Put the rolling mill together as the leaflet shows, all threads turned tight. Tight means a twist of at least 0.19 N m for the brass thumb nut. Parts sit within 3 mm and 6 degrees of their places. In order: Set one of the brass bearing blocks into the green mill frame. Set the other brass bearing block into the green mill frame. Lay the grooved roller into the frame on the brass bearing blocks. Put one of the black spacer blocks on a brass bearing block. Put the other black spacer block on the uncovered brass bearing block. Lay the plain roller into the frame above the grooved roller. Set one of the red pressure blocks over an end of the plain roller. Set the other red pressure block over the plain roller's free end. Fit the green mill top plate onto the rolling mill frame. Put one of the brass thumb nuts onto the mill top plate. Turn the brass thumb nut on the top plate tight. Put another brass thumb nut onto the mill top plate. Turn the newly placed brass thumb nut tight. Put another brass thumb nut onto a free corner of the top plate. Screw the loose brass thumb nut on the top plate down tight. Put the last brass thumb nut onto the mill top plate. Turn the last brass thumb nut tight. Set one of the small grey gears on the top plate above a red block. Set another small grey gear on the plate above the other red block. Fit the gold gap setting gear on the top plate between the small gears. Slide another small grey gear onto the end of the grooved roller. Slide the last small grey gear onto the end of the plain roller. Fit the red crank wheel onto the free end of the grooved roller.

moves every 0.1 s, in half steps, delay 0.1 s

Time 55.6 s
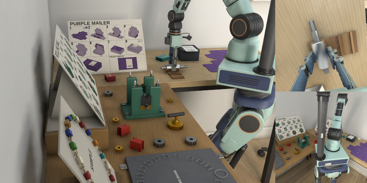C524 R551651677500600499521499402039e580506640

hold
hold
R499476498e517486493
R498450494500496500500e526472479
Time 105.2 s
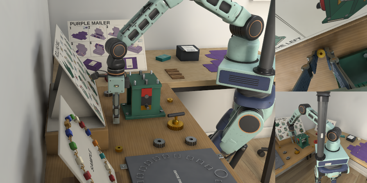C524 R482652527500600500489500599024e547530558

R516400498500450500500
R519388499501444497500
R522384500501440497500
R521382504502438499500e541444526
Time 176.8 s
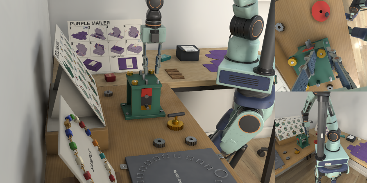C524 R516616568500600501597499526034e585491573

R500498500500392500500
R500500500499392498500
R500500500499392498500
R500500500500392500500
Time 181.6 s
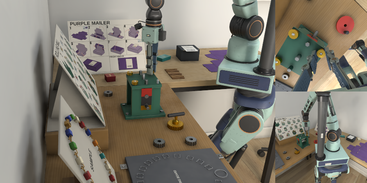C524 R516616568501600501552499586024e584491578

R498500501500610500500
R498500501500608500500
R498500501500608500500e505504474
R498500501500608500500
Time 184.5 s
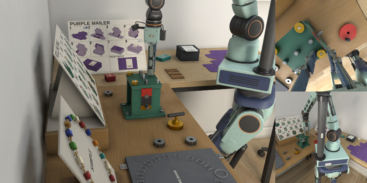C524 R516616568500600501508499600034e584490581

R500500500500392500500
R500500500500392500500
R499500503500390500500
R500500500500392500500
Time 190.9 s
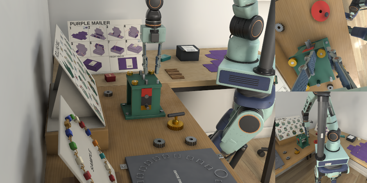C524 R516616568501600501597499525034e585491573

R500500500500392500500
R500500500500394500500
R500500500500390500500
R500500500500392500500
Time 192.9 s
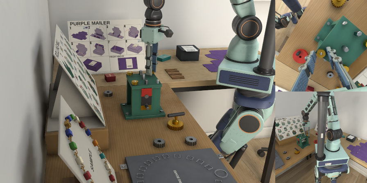C524 R516616568501600500463500407034e580491592

R500500500
hold
R500500500500500500484
R500500500
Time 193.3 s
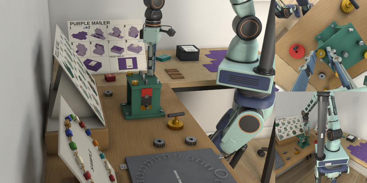C524 R516616568501600500478500402034e580491593

hold
hold
hold
hold
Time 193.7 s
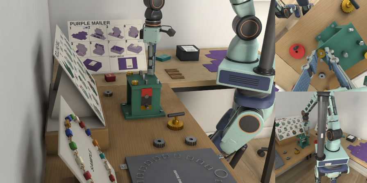C524 R516616568501600500479500402024e580491593

R500500500500506500500
R500500500500534500500
R500500500500566500500
R500500500500590500500
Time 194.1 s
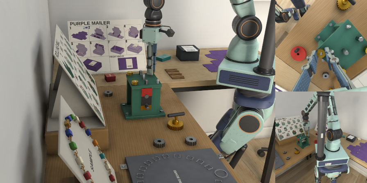C524 R516616568501600500462500408024e580491592

R500500500500602500500
R500500500501608502500
R499500498501608502500
R499500498498610501500
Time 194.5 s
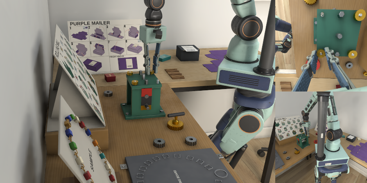C524 R516616568500600500408501460024e581491589

R499500498498610501500
R499500498500608500500
R499500498500608500500e508500477
R499500498500608500500
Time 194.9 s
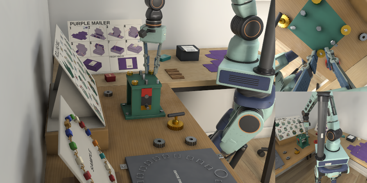C524 R516616568500600500409500542024e582490586

R499500498500606500500
R497500499500608500500
R497500499500610500500
R497500499501610502500
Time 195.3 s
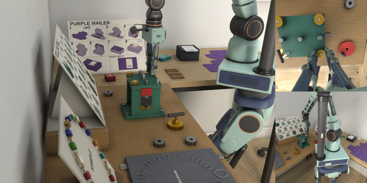C524 R516617568500600500468500595024e583490582

R497500499501608502500
R497500499500610500500
R497500499500606500500
R497500499500608500500
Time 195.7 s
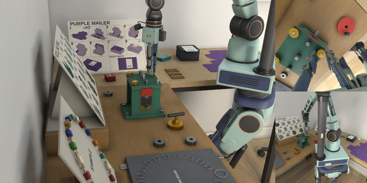C524 R516617568500600501548499587024e584491579

R498500501500608500500e503502475
R498500501500608500500
R498500501502608499500
R498500501502610499500
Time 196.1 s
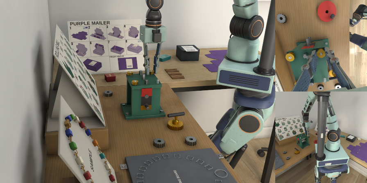C524 R516617568501600501599499515024e585491573

R500500500500608500500
R499500498500600500500
R500500500500584500500
R500500500500550500500
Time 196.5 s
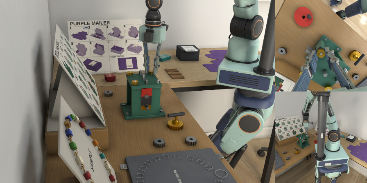C524 R516616568501600500587499451025e585492570

R501502502500516500504
hold
hold
hold
hold
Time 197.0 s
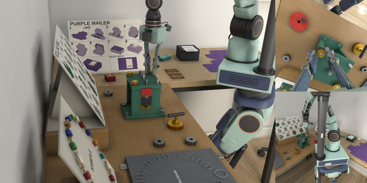C524 R516616568501600500580500440025e585492569

R500500500502502499510
R500500500502502499509
R500500500500500500500
hold
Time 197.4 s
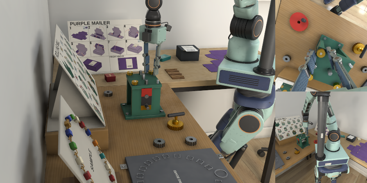C524 R516616568501600501579500439034e585492568

hold
hold
R500486500
R500472500
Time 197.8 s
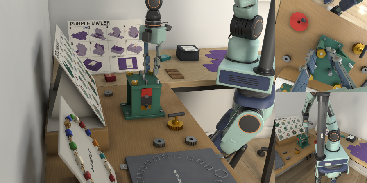C524 R516616568501600501580500439034e585492569

R500458500
R500454500
R500460500
R500470500
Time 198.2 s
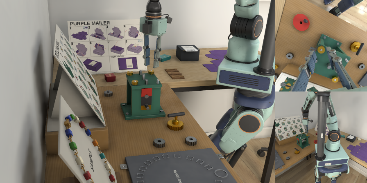C524 R516607568501600501580500439034e590490572

R500484500
hold
hold
B500500501
B505503510
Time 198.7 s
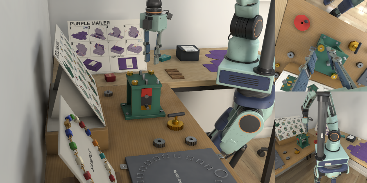C524 R516604568501600501580500439034e591489573

B513509527
B521515544
B526519555
B529521560
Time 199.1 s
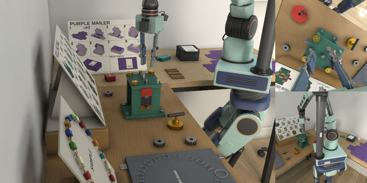C524 R511604556501600501585500447034e587489569

B528519557
B523516548
R501500502 B515511532
B507505515
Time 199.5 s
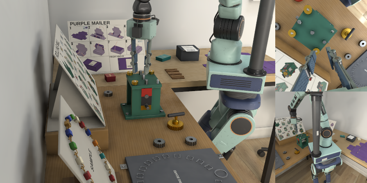C524 R504604535501600501592500462034e576489560

hold
hold
hold
hold
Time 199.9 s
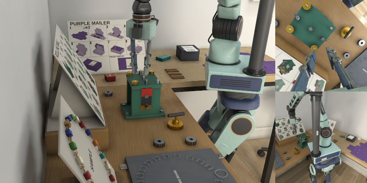C524 R504604534501600501593500463034e575489558

hold
R503480503500486500500
R504458509500470500500
R489448537500456500500
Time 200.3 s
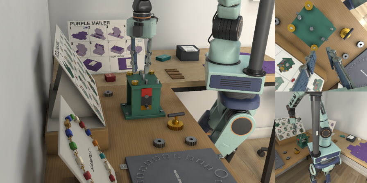C524 R504601534501600501595500470034e576489560

R471452566500444500500
R457462585499436498500
R451470591500434500500
R445480594500432500500
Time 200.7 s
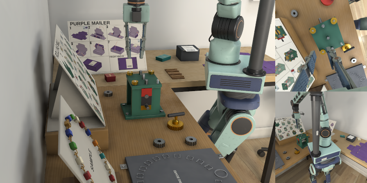C524 R497591549501600500599499513034e576487567

R443488594500432500507
R441496593500434500500
R436500593501432502500
R436506591501430502500
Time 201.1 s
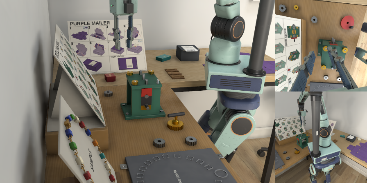C524 R485589570501600500580499559041e569488570

R436514587501432502500
R432522586501432502500
R430530583501432502500
R430538576501432502500
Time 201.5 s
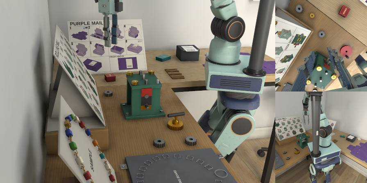C524 R470593589501600500541500591041e554494572

R431548569501432502500
R431560558501432502500
R431572548502432504500
R436582533502432504500
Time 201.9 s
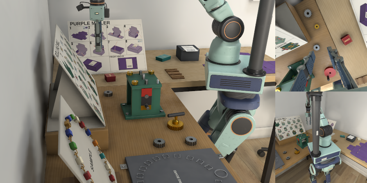C524 R455605603501600500490500600041e537504580

R442588517501432502500
R449598501501432502500e444566516
R454602488499432503500e452564509
R464598476500434504500e460558508
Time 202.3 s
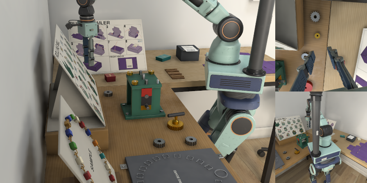C524 R443625607501600500443501582041e523519587

R471590471502440504500
R480568472501454502500
R488546477501468502500
R495522487501482502500
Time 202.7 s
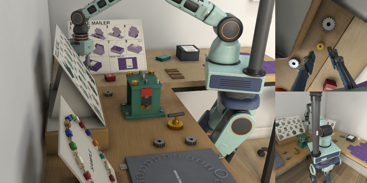C524 R438642601501600500415501553041e515531588

hold
R500500500
hold
hold
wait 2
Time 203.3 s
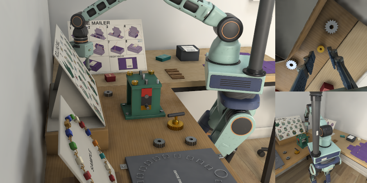C524 R437644601500600500413500549041e514533588

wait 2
R502522499
R502544499498500501500
R500550500
R500538500
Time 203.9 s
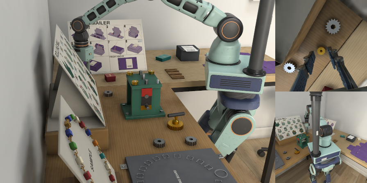C524 R438650600500600500413500549041e513535588

R500520500
hold
hold
R500498500500500500460
hold
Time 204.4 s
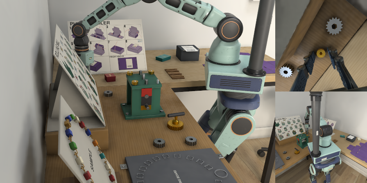C524 R438654601500600499413500549041e512538589

hold
hold
hold
hold
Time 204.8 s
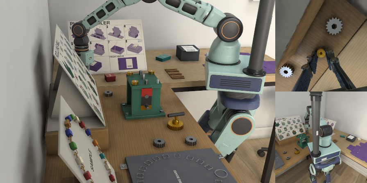C524 R438654601500600499413500549024e512538589

hold
hold
R508482510500492500500
R521458520500482500500
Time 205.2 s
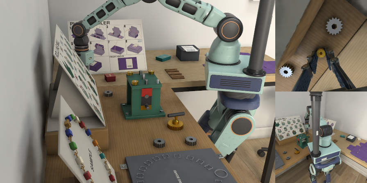C524 R438654601500600499413500549024e512538589

R540434529500468500500
R560422532502456499500
R575414515500448500500
R584412494499446498500
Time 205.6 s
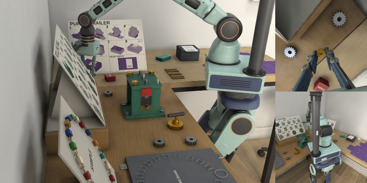C524 R446642606499600500404499528024e520524592

R586418472501446497500
R585424454501446497500
R584432440501446497500e581432476
R584438431501446497500
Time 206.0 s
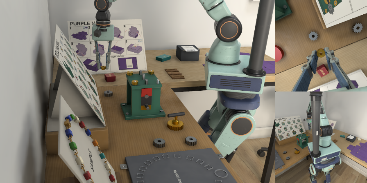C524 R464623601499600500401499488024e538504593

R581448424501448497500
R580452420500446496500
R579458414498446496500
R578464412499446498500
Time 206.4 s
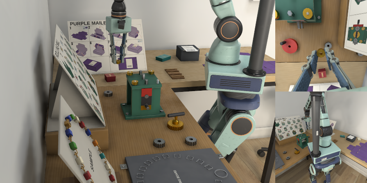C524 R482611585499600501414499449024e556492587

R579470407499446498500
R579478407499448498500
R580486405499446498500
R580494409499446498500
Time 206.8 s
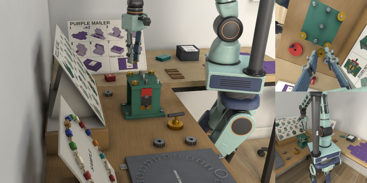C524 R499604566499600500441500419024e572486583

R577508414499450498500
R572518423499454498500
R555522445499464498500
R539522464499474498500
